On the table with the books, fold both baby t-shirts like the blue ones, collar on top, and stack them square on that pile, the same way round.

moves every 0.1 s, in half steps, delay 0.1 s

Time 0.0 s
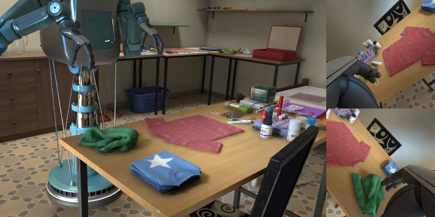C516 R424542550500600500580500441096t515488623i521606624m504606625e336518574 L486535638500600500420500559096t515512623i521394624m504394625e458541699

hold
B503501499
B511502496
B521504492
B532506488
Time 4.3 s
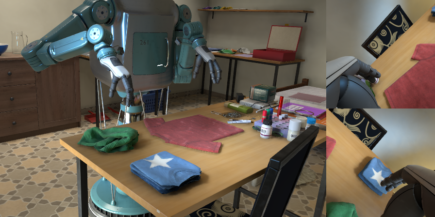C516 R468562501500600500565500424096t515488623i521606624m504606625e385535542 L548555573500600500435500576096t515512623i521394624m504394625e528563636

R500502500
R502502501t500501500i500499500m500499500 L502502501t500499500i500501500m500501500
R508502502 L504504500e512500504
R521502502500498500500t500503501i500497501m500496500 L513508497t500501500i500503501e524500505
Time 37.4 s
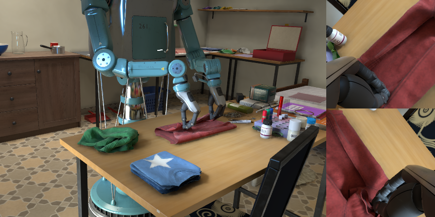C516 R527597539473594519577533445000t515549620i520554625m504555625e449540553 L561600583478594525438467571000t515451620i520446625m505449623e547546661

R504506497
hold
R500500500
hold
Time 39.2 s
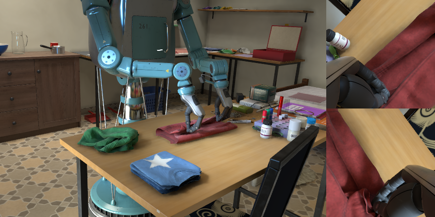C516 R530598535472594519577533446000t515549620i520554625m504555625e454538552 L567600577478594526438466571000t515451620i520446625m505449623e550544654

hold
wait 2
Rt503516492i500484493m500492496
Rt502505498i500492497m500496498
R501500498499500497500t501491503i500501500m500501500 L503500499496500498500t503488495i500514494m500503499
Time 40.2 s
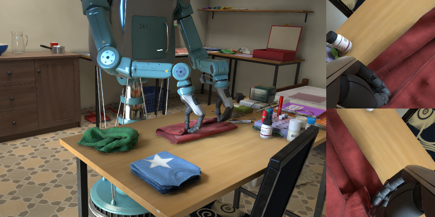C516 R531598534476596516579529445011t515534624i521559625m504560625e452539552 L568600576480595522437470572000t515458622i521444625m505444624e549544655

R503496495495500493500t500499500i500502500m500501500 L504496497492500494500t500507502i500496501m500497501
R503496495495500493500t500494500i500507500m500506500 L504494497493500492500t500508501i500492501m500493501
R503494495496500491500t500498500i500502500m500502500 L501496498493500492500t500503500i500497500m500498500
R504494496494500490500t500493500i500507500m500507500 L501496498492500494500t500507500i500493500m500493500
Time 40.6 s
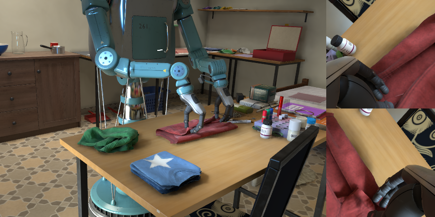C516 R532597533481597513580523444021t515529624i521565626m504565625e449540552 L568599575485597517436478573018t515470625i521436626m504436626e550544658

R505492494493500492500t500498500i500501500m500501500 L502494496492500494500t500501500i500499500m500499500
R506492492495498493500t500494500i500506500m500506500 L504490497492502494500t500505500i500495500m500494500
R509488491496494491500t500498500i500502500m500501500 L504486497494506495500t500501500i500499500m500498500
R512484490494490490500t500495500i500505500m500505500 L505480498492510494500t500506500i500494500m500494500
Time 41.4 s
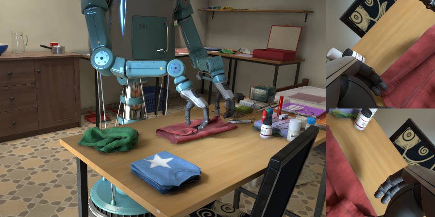C516 R536591529493600503587508452037t515521624i521573626m504573625e446539550 L570592574495600507443491582035t515478625i521428626m504427626e552544664

R509478504498478495500 L500476509495522497500t500502500i500499500
R511476510498474495500m500501500 L499474515496526498500t500503500i500497500m500498500
R513476513498470495500t500498500i500501500m500502500 L497472519496530498500
R517474515499466497500 L496472522496532498500m500498500
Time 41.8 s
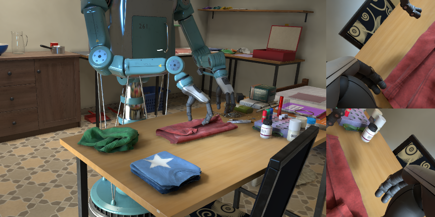C516 R538586530496600501595504468041t515519624i522575626m504575625e445537546 L571587576498600504458496591041t515481625i521425626m504425626e558541670

R518474518499464497500i500501500 L494472526496532498500t500501500i500499500
R517476515500466496500 L494474526497532501500
R517478515500468496500 L495476524497532501500t500501500
R516480513501470498500 L496478522497528501500
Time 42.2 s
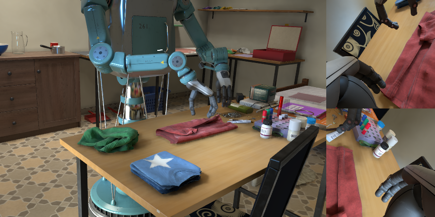C516 R542581534499600500600501493044t515517624i522576626m504576625e447534542 L569581581500600502480498598043t515482625i521424626m504424626e564535677

R513484513501474498500 L495482520497524501500
R509488509501482498500 L497486514498518499500
R506492505501490498500 L497492510500512500500
R504496502500494500500
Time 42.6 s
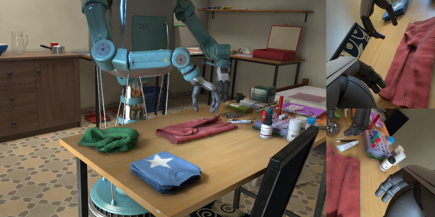C516 R545578536501600500600499509044t515517624i522576626m504576625e450532540 L569577585500600500496500600044t515483625i521424626m504424626e568531681

hold
L500500500
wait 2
L500498500
R499498502
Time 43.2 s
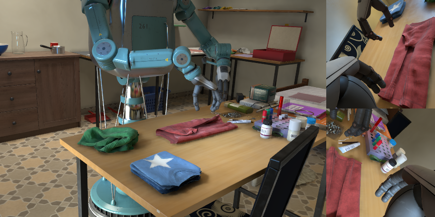C516 R545577536500600500599500511044t515517624i522576626m504576625e450531540 L568577585500600500498500600044t515483625i521424626m504424626e568531681

Re498508490 Le507508499
Re498516486 Le512514499
R501500498e500522487 Le512520499
Re502524487 L503496499e512522499
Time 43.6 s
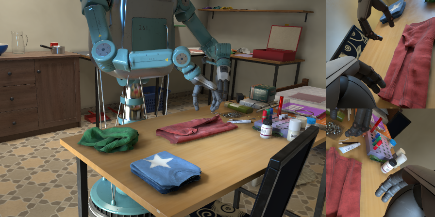C516 R545577536500600500599500511044t515517624i522576626m504576625e450534538 L568577585500600500497500600044t515483625i521424626m504424626e570534681

Re503528486 Le513526497
R500498500e504532484 Le515528496
Re504534484 Le516530495
Re504534482 Le516532495
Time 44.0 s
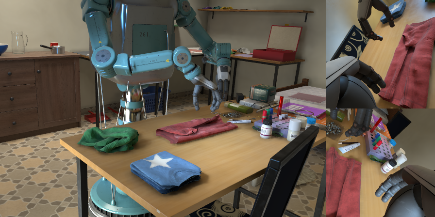C516 R545577536501600500599500511044t515517624i522576626m504576625e451541535 L568577585500600500497500600044t515483625i521424626m504424626e573540680

Re506534483 Le517532493
Re508534484 Le518532491
Re508534484 Le518532491
R500500500e509534482 L500500500e519530489
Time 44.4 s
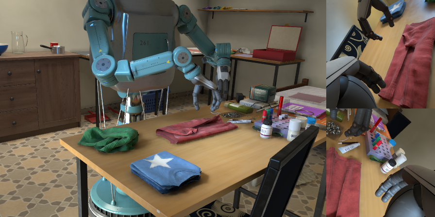C516 R545577536500600500599500511044t515517624i522576626m504576625e452548532 L568577585500600500497500600044t515483625i521424626m504424626e576547679

Re511534483 Le519530489
Re511532483 Le519530489
R500500500e510526485 L500500500e514526489
R500502500e508522488 L500502500e512520490
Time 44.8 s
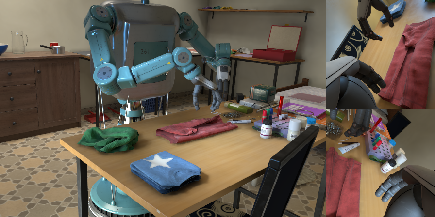C516 R545577536501600500599500511044t515517624i522576626m504576625e454554528 L568577585500600500497500600044t515483625i521424626m504424626e580553676

Re506516492 Le508514493
R500502500 L500502500
hold
hold
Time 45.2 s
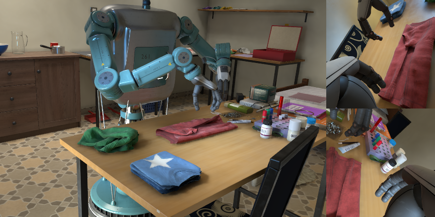C516 R545577536501600500599500511044t515517624i522576626m504576625e455556527 L568577585500600500497500600044t515483625i521424626m504424626e581554675

hold
hold
hold
hold
R504502502 L498502499500504500500
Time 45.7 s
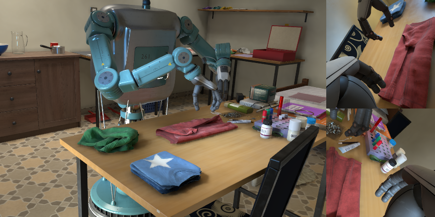C516 R545577536500600500599500511044t515517624i522576626m504576625e455556527 L568577585500600500497500600044t515483625i521424626m504424626e581554675

R508504506500496500500i500501500m500501500 L498504499500508500500i500499500m500499500
R515504510500492500500 L499506502498512499500
R521504515500488500500t501499500 L499508502498518499500t500501500
R529508519500486500500 L499510502499524502500
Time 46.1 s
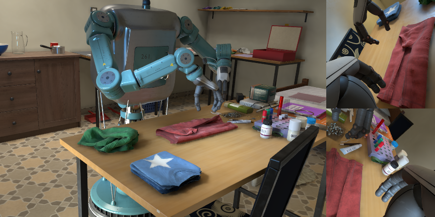C516 R548578538500600500599500516045t515517624i522577626m504577625e458556528 L568578585500600499506501600045t515483625i521423626m504423626e582554677

R534510521500482500500 L497512501499528502500
R538512526500480500500t500499500 L497512501497532501500
R542512528500480500500i500501500 L496514503497534501500i500499500
R543514530499478502500 L496516503497536501500
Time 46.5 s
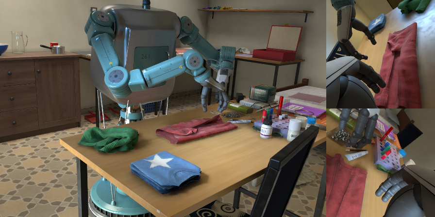C516 R556580544500600500596500529046t515516624i522577626m504577625e466554530 L567581586499600498529502596045t515483625i521423626m504423626e583552678

R543514530499478502500t500499500m501501500 L497516501497536501500t500501500m500499500
R543516530500478500500 L497518501497536501500
R544516529500480500500m500501500 L496518500497536501500
R541516529500480500500 L496518500497532501500
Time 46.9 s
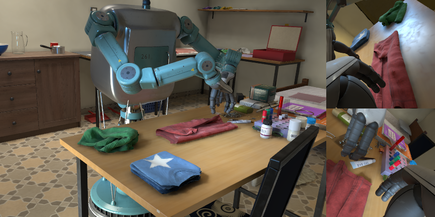C516 R565584550499600500590501544047t515516624i522578626m504578625e476551535 L567585586498600497553504585047t515484625i521422626m504422626e584551676

R539516529500482500500 L496518500499530502500
R534516526500486500500e538484514 L497520501499526502500
R530518524500488500500e532480507 L498518499499522502500
R527520522499492502500e528478507 L497520496497518501500
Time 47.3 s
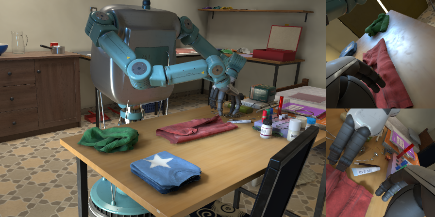C516 R572587556498600499584502554048t515516624i522578626m504578625e484547538 L566588586496600496568505573047t515484625i521422626m504422626e584553673

R525522521498494499500e526476511 L496520496497516501500
R522526522498494499500e524480514 L495524497499514502500
R522530522499494502500e526482520 L495526497499514502500
R521530521499494502500e528484521 L496526496499512502500
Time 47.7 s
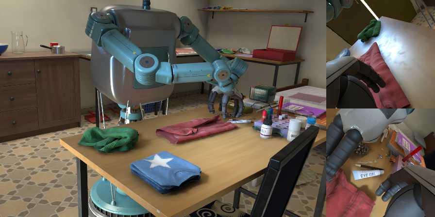C516 R577593560497600498581503558048t515516624i522578626m504578625e490542542 L565593585494600495576507565047t515484625i521422626m504422626e583555670

R518528518e523484521 L497524496499510502500
R513520513500496500500e518486518 L497518496499508502500
R509514509e513490513 L496512498
hold
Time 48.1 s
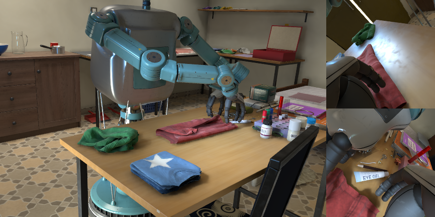C516 R580597563497600498580504560048t515516624i522578626m504578625e494539546 L564597584493600495579509561047t515484625i521422626m504422626e582556669

L500502500
R500500500
hold
hold
R500504500 L500504500
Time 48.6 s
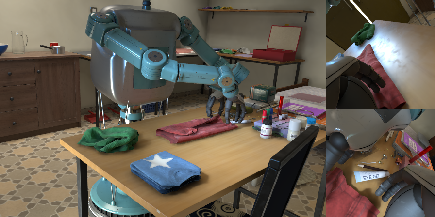C516 R580598563497600498580503560048t515516624i522578626m504578625e494539546 L564598584493600495579509561047t515484625i521422626m504422626e582557669

R500508500 L500508500
R500512500e502496501 L500512500
R500516500e502496501 L500516500
R500518500e503498504 L500520500
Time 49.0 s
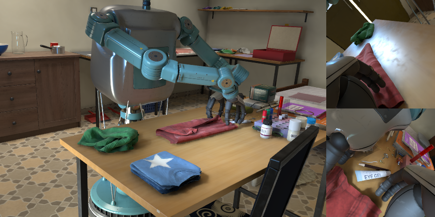C516 R580600563497600498580503560048t515516624i522578626m504578625e494539546 L564600584493600495579509561047t515484625i521422626m504422626e581557669

R499520502e502500505 L500520500
R500514500e503498504 L500514500
R500510500e503498504 L500510500
hold
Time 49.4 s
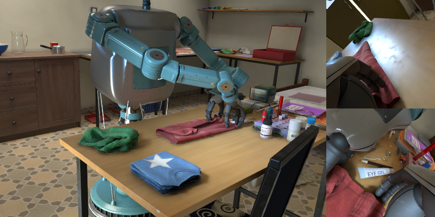C516 R580603563497600498580503560048t515516624i522578626m504578625e495539547 L564602584493600495579509561047t515484624i521422626m504422626e581558669

hold
Lt501501500
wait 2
R499504497t500503500i499498500m500499500 L498506499t500498500i500502500m500501500
Rt501507499i499495499m500497499 Lt501493499i500505499m500503499
R497504496t500501500i500499500m500499500e496496489 L496506498t501484498i500510499m500506499
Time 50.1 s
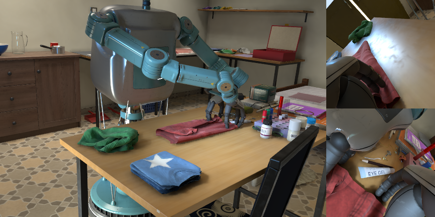C516 R580603563497600498580504560047t515516624i521577626m504578625e495539547 L564603584494600495579508561047t515485624i521423626m504422626e581558668

R496504496t501509499i500495499m500497499e496494487 Lt501480497i499511498m500506498
Rt501518497i500490498m500494499 L495504497t502475494i499515497m500509498
R495504497t500501500i500498500m500498500 L496502498t502478493i499515496m500510498
Rt499501501i500499501m500497501 L496502498t501487496i500510498m500509499
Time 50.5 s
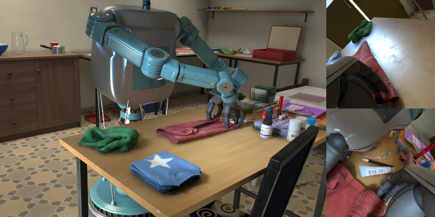C516 R580603563497600498580504560029t516527623i521569624m504573624e494538545 L563603583493600495579508561012t517462620i520438623m504431623e580559668

R496504498t500498502i500499501m500497501 L497500496t500497500
R496504496m500496500 L497500496t499501502i500502501m500503501
R494506495t500502501i500495500m500495500 Lt499503502
R494506495i500497500m500495500 L497502496t499504502i500500501
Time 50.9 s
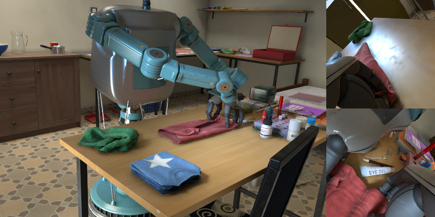C516 R579603562497600498580503560026t515528624i521568625m504570625e494538544 L563603583493600495579509561002t517457620i520442623m504438623e580559668

Rt501509498i500494499m500497499 Lt499504502m500502501
R496506496t502520493i500486496m500493498 L496502498t499504502m500501501
R495506497t503528489i499482494m500491497 L496502498t500502501m500501501
R496506498i499485494m501491497 L496504498t500496499i500503499m500502500
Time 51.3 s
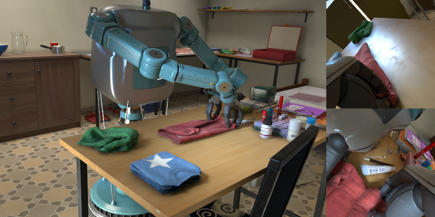C516 R578603562497600498580504560006t516540621i521558623m504563624e493538543 L562603583493600495579509561005t516461622i520442624m504440624e580559667

R497504496t502518492i499487495 L497504496t501493498i500505499m500502500
R496504496t502519492i500486495m500494498 L497504496t502486495i500510497m500504499
R496504496t502519491i500485494 L496502498t502483493i500511496m500505498
R496504496t502520491i499484494m500494498 L496502498t503480491i499514494m500506498
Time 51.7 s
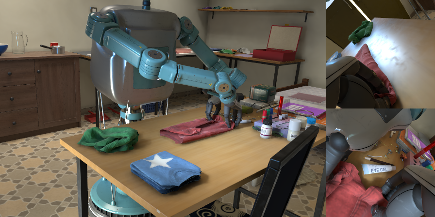C516 R578603561497600498580503560002t516543621i521559624m504559623e492538542 L561603582493600495579509561000t516458621i521444624m504443623e580559667

R495504497i498483494m501493498 L496504498t503480491i499515494m500506498
R495504497 L497504496i499516493m500506498
R496506496t502521490i500482493 L496502498t503479490i499517493m500506498
Rt503522490i500481492m500493497 Lt503479490m500507498
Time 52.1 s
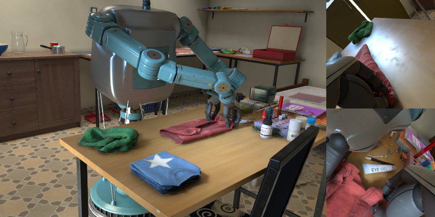C516 R577603561497600498580503561001t516542621i519559624m505558624e492539542 L561603581493600495579509561000t516457621i522444624m504445623e580559666

Li498518493
Lt504478489i500518492
Li501519492m501507497
Lt504477489
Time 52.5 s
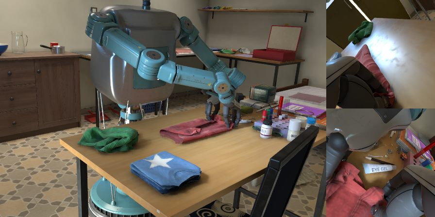C516 R577603561497600499580503561001t515542622i518559624m504558624e492539541 L560603581493600495579509561000t515456621i522445625m503446623e580560666

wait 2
Lt503477489m501508497
R497504496 L500502500
R497500496 L498500499
R496494494 L497494496i496517492
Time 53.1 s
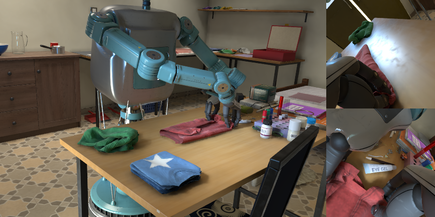C516 R577603561497600498580503560001t515542622i518559624m504558624e491539541 L560603581493600495579509561000t515456622i524446625m504446624e580559666

R493488492501500498500 L494486495501502498500
R491480491 L490480493
R491474491502500496500 L488474492502500496500i499519491
R488470492 L489470490
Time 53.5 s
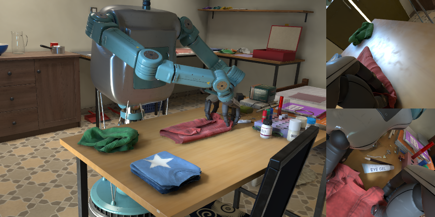C516 R575599559499600499580502561001t515542622i518559624m504558624e488538537 L559599580495600496580507560000t514455622i520446625m504446625e580559664

R487468489504500497500 L487468489504500497500
R487468489504500497500 L484470487504500496500m500510495
R486468488504500497500 L484468487503500495500t504477489
R484470487502500496500 L484470487503500495500i496517492
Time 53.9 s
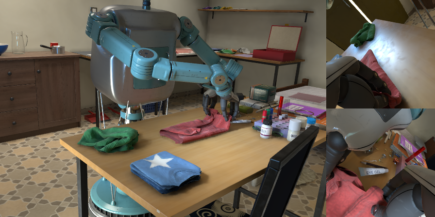C516 R572593557501600501580499561001t515542622i518559624m504558624e484536531 L556592578498600498580503560000t514455622i523448625m504446625e582558660

R484472487502500496500 L484472487504500497500
R484474487504500497500 L483474485504500497500
R485476486504500497500 L483476485504500497500t504477488m501510495
R483476485504500497500e479488476 L480476486503500495500
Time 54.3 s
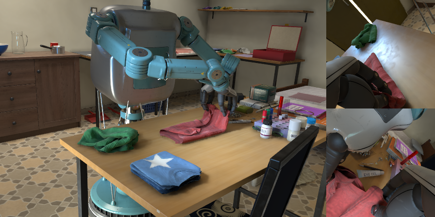C516 R569588555503600503580496560001t515543622i518559624m504558624e481536527 L553587575500600500580500561000t515455622i524448625m503446625e582557656

R479476483504500497500 L477476484503500495500
R476476481504500497500 L476474481504500496500
R474474480502498496500 L475474479504498496500
R474476480502498496500 L474476480504498496500
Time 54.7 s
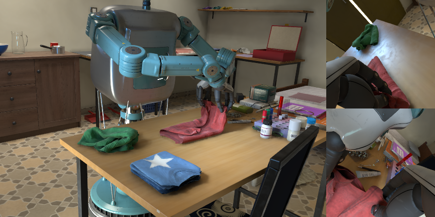C516 R564582551506600505579493561001t515543622i518559625m504558624e474533521 L548581571504600503579495561000t515455622i524448625m503446625e582556646

R473476478504500497500 L472478479504500496500
R471480477504500497500 L471478477503500495500
R471484477504498496500 L471482477503498495500
R473488478504498496500 L470486479504498496500
